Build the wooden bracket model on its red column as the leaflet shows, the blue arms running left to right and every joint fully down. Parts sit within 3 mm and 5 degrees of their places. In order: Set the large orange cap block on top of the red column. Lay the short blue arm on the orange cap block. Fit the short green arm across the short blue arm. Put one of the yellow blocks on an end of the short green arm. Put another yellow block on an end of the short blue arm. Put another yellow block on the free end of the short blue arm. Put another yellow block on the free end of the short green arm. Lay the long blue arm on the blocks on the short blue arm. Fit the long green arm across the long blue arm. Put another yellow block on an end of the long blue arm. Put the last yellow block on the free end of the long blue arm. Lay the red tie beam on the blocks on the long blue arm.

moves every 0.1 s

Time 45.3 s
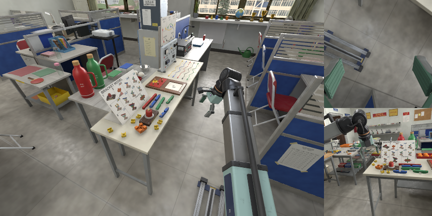C539 R557629407467593514490482598096e572583376

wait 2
Re501500500
R500501500e500500500
hold
Re499498499
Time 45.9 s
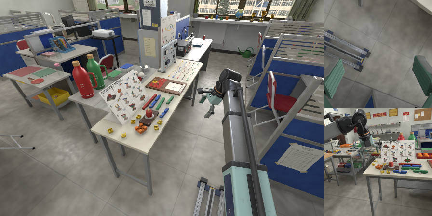C539 R557627402467593514490482598096e572581370

Re499498499
Re500497499
Re499497499
Re500497499
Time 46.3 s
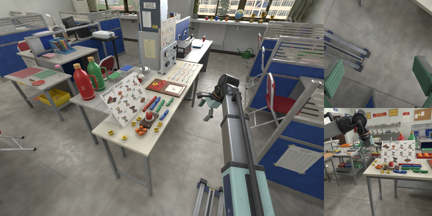C539 R558637406466593514490482598096e573590374

Re500497499
Re500497499
Re500496499
Re500496499
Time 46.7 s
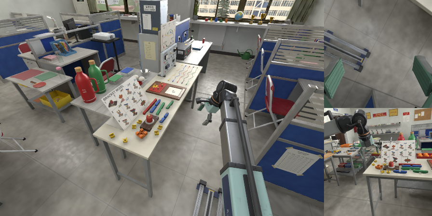C539 R557643405466593514490482598096e572595373

Re500496499
Re500496499
Re499497500
R500499500e500496499
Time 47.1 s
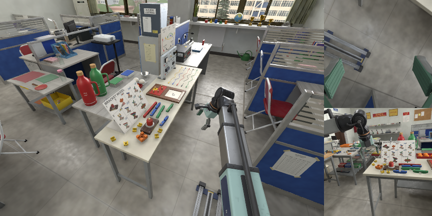C539 R557655407466593514490482598096e572606375

Re500497500
hold
Re500498500
hold
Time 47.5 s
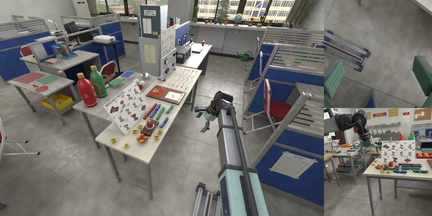C539 R561660406466593514489482598096e576610373

hold
hold
hold
hold
B502500505
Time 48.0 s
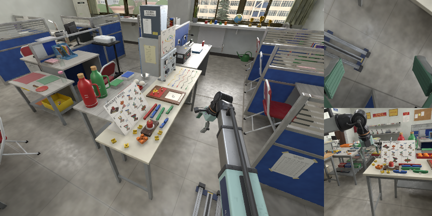C539 R560659409466593514489482598096e575609377

B506500516
B511500529
B516500541
B521499551
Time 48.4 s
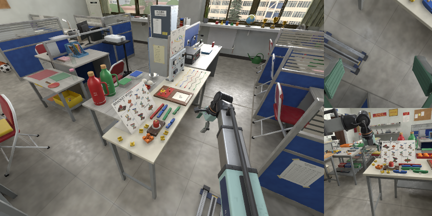C539 R557659411466593513487481597096e573609379

B525497559
B528496567
B529496573
B530494576
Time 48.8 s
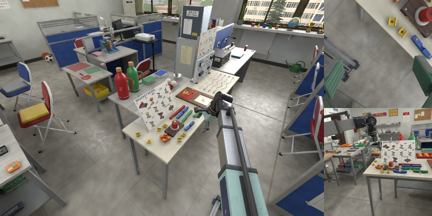C540 R551660409466593513487482597096e566610377

B531491577
B530489576
B528488574
B525488569
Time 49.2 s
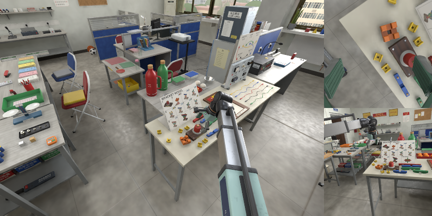C539 R555660406467593514489482598096e570610374

B522488562
B518489553
B514490544
B510492533
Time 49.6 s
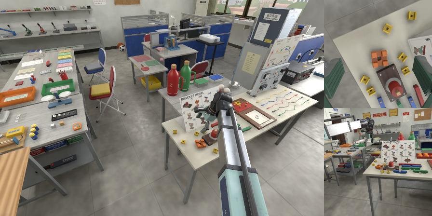C539 R556659409467593514489482598096e571609376

B506495520
B502498508
hold
hold
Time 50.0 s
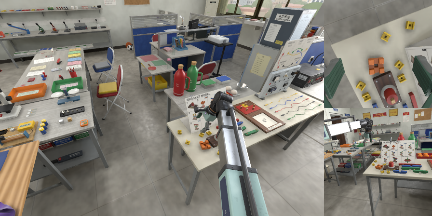C538 R558658406467593515492482598096e572608374

hold
hold
hold
R502505501500494500500
R505511502499487500486
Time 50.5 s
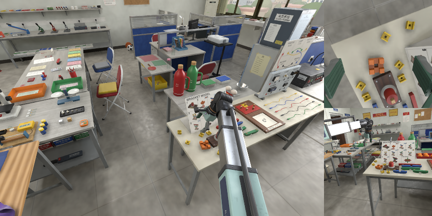C539 R558659408466593514489481598096e573609376

R509520504498477499500
R512526505498470499500
R513529506498466498500
R514530506498464498500
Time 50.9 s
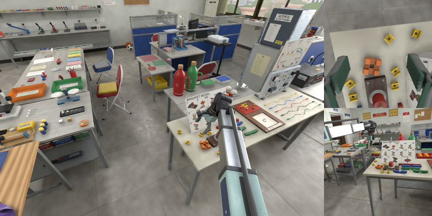C539 R561667410465594502462483591082e576615384

R514530506498463498500
R514529506498463499500
R514528505498463499500
R513526505497463499500
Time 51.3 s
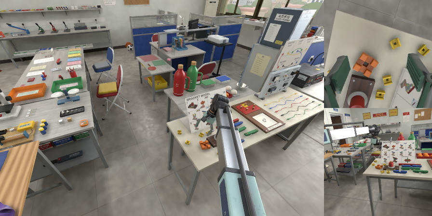C539 R566676412469594487428486568082e579623394

R512525504496463499500
R511523505495463500500
R511522504495464500500
R511521504494464499500
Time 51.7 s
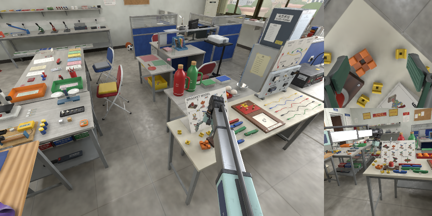C539 R569684413478593472407488535082e578630404

R510520504494464499500
R510519504494463498500
R510518503493463498500
R509517503493464497500
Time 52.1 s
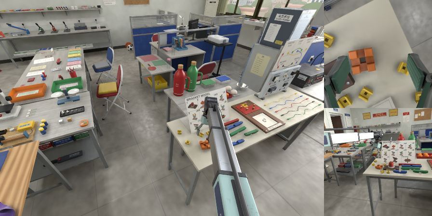C539 R573690414493591460400491496082e573637412

R509516503492464496500
R509516504492464495500
R509515504493464495500
R509514504493464494500
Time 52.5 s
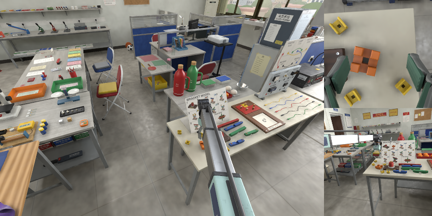C539 R576695415515587454409493458082e565643417

R508513503493464493500
R507513503493464492500
R508513504494464491500
R507512504495465491500
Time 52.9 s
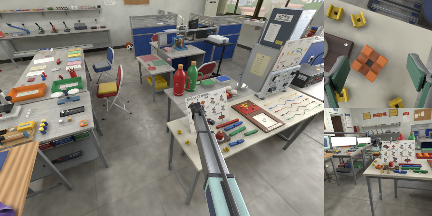C539 R578700416539582458432495427082e555650415

R507512504496465490500
R507511504497465489500
R507510505498464488500
R506510505498465488500
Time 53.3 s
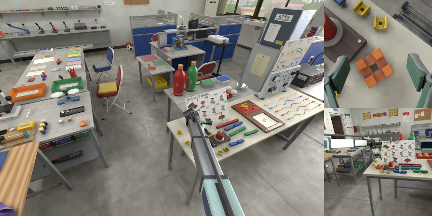C539 R581703418562575475464498407082e546657407

R505509505499466488500
R505508504500468489500
R504507503501472491500
R502505503501478493500
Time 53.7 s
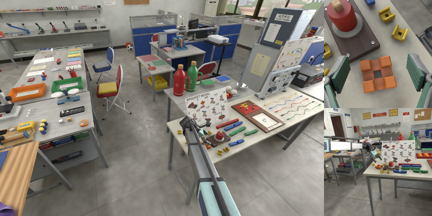C539 R583706419575566499499499400082e541663395

R501504502501486495500
hold
hold
hold
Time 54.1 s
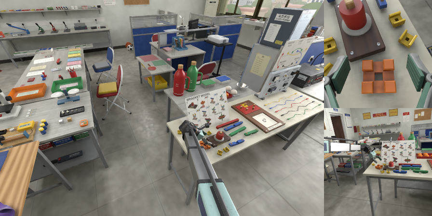C539 R583707420577563509511500401082e540665390

hold
R500510500
R499521500
R499530501
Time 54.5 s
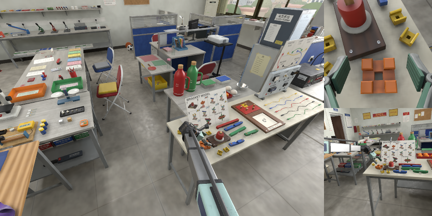C539 R583711420577563509511500401082e540668390

R499533501500500501500
R499532501
R499530500
R500526500
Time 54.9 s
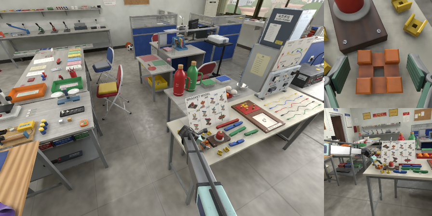C539 R582721420577563509511500401082e540676391

R500520500
R500513500
hold
hold
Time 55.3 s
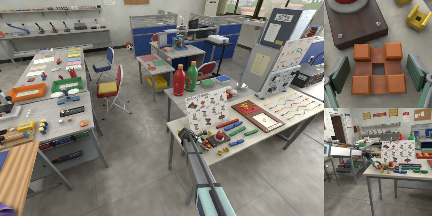C539 R582725420577563509511500401082e540681391

R500500500500500500460
R500500500500500500460
R500500500500500500460
R500500500500500500460
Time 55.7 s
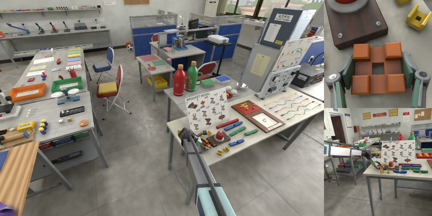C539 R582725420577563509511500401063e540681391

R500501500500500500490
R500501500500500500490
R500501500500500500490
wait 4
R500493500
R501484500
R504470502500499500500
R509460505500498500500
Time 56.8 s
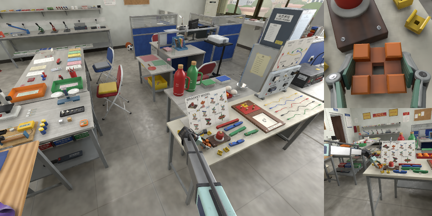C539 R583721420577563509512500401063e540677391

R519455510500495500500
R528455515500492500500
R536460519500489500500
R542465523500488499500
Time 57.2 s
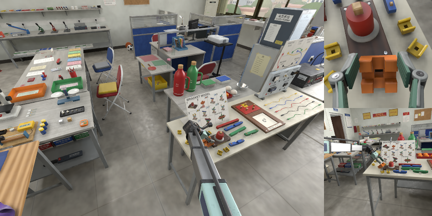C539 R590707424576564514519500402053e547665392

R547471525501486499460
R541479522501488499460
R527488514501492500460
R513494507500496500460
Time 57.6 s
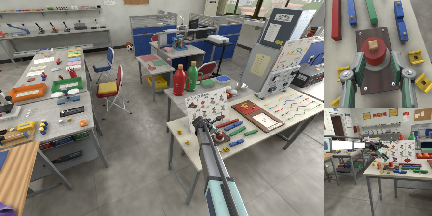C538 R603698428574563522529500404026e559657391

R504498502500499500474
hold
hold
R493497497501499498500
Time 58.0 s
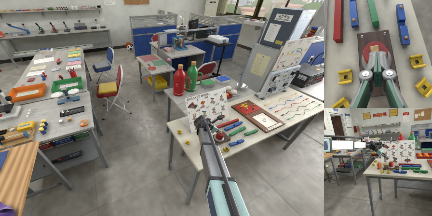C539 R604699431573564525532500405000e561658393

R485495493501498496540
R471498488503496493540
R461504483504494490540
R454512480505493488540
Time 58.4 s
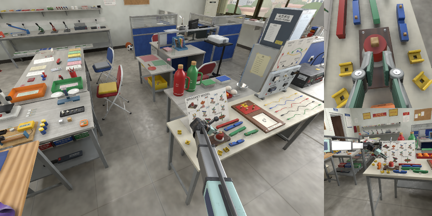C538 R597697426577558527533500406026e552659386

R453518479505493488540
R458526482504494489533
R465530485504495491500
R477530490
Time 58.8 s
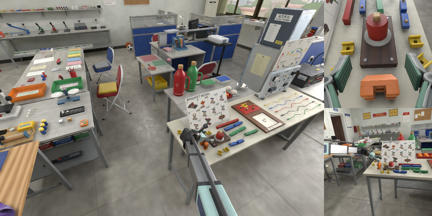C539 R583705422580547537542500409078e539672378

R487527494
R494518497
R498510500500500499500
R499504500
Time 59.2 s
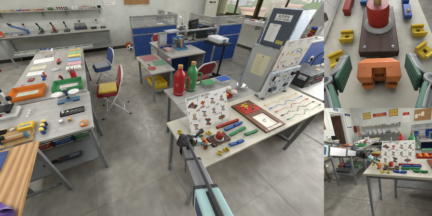C539 R580712421581544539543500410078e536679375

hold
hold
hold
R501507499
R501514499500500501500
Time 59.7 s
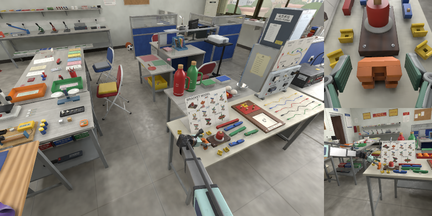C539 R580713421581543539543500410078e535679376

R501522499
R500525500
R500523500
R500520500
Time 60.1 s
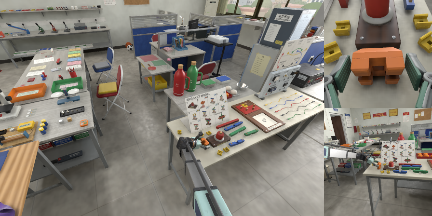C539 R580720421581544539543500410078e536685376

R500513500
hold
hold
R500501500500500500460
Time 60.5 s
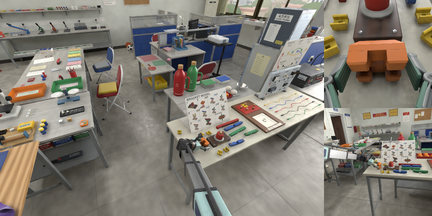C539 R580723421581544539543500410078e536688376

R500500500500500500460
R500500500500500500460
R500501500500500500460
R500501500500500500490
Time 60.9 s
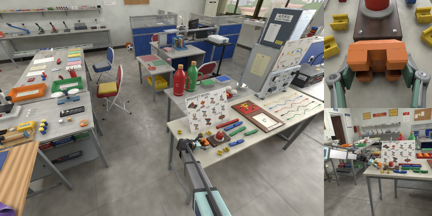C539 R580723421581544539543500410063e536688376

R500501500500500500490
R500501500500500500490
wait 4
R500492500
R501483500499500501500
R507474503496500508500
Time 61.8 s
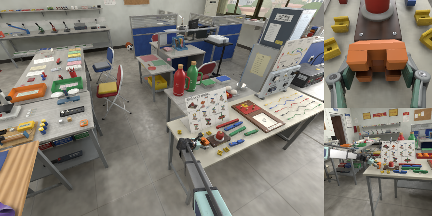C538 R580719418582545537541500409063e535685374

R513470506492500516500
R520473509489500524500
R523476511487500529500
R525480512486500531500
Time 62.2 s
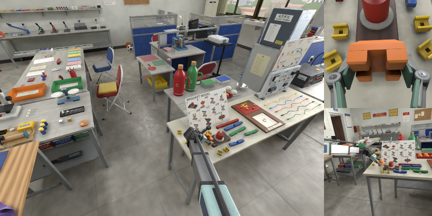C539 R586712423567568531542500409063e546670380

R526481513485500533500
R526483513485500533500
R525483513485500534500
R525484513485500534500
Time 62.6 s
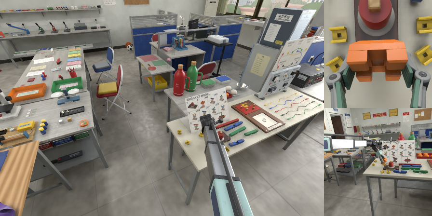C539 R595707427538591517542500409063e567653391

R525483513485500534500
R525483513485500534500
R525483513484500534500
R525484513484500534500
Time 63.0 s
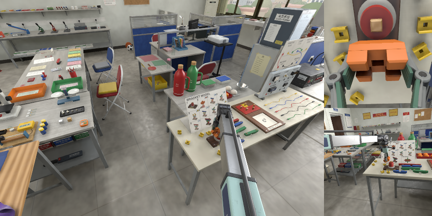C539 R602702431501600501542500409063e592643405

R525485512485500533500
R524488511486500531500
R522491510487501528500
R517499508490501521500
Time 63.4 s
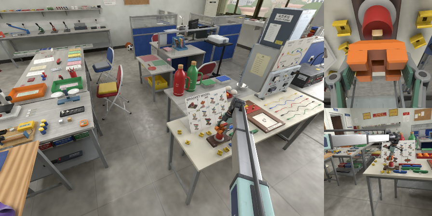C539 R610698435469594486541500409063e616642418

R511505505493500514500
R506506502
R502504501
hold
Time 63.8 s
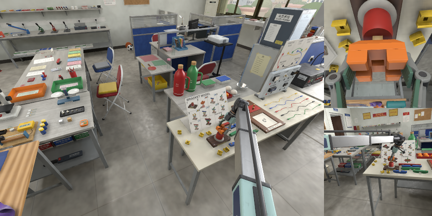C539 R612700436460590482542500409063e625646423

hold
hold
R500503499500501501500
R499506499
R499509499
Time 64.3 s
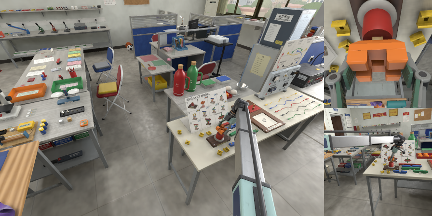C539 R612701436460590482541500409063e625647423

R499511499
R500511500
R500511500
R500509500
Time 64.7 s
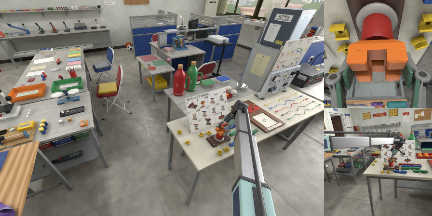C538 R612703432459590483539500408063e625649419

R500506500
hold
hold
R500502500500500500513
hold
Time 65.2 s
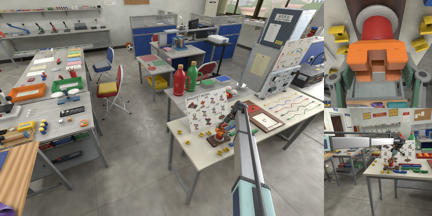C539 R612705436460590482541500409063e625651423

hold
hold
hold
hold
